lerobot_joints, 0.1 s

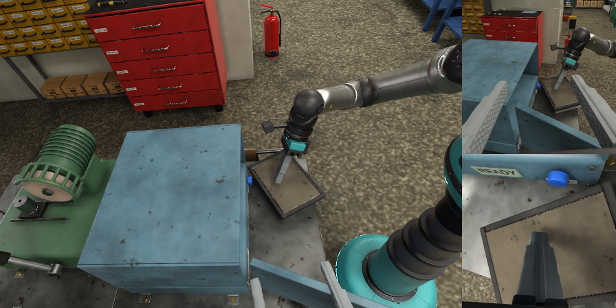R joints 27 39 -26 118 -126 89 41, 420 -126 64, 34 34 -88, 10 -94 -33, 0. L joints 44 52 -6 87 -55 89 -47, 432 207 336, 18 -96 -23, -98 -20 8, 80. Torso joints 271. Camera 459 290 702, 12 -62 -77, -99 -3 -13
{"right_j1.pos": 26.6, "right_j2.pos": 39.4, "right_j3.pos": -26.3, "right_j4.pos": 118.4, "right_j5.pos": -125.9, "right_j6.pos": 88.9, "right_j7.pos": 40.6, "right_grip.pos": 0, "left_j1.pos": 43.6, "left_j2.pos": 51.8, "left_j3.pos": -5.5, "left_j4.pos": 86.7, "left_j5.pos": -55.1, "left_j6.pos": 89.1, "left_j7.pos": -46.8, "left_grip.pos": 100, "t1.pos": 271.0}

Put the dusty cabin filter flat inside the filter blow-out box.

{"right_j1.pos": 26.0, "right_j2.pos": 39.4, "right_j3.pos": -26.6, "right_j4.pos": 118.1, "right_j5.pos": -126.4, "right_j6.pos": 88.0, "right_j7.pos": 40.2, "right_grip.pos": 1, "left_j1.pos": 43.6, "left_j2.pos": 51.8, "left_j3.pos": -5.5, "left_j4.pos": 86.7, "left_j5.pos": -55.1, "left_j6.pos": 89.1, "left_j7.pos": -46.8, "left_grip.pos": 100, "t1.pos": 271.0}
